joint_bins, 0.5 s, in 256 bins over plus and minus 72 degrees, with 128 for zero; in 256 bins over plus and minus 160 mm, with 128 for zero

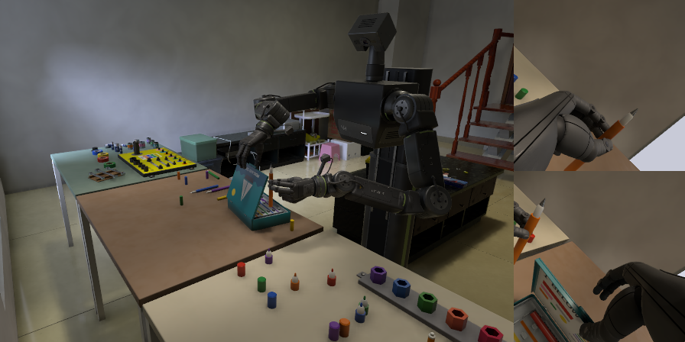R joints 82 18 -83 96 39 -72 66, 585 49 188, 20 6 -98, 94 28 21, 40, tips 13 13 105, 20 66 105, 6 66 105, -8 34 55, -18 33 50. L joints 4 31 -13 114 -5 -22 125, 578 203 176, 68 -73 -1, -73 -68 -1, 7, tips 13 -30 104, 20 -50 105, 6 -49 106, -8 -35 47, -18 -35 43. Torso joints 662. Base. Camera 1008 1029 517, -40 -86 -31, -91 42 0

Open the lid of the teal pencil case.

134 111 130 83 148 134 109 126 128 127 127 128 128 128 128 128 128 128 128 128 128 128 128 128 128 128 128 128 128 128 0 128 128 128 128 128 128 128 128 128 128 128 128 128 128 128 127 128 128 128
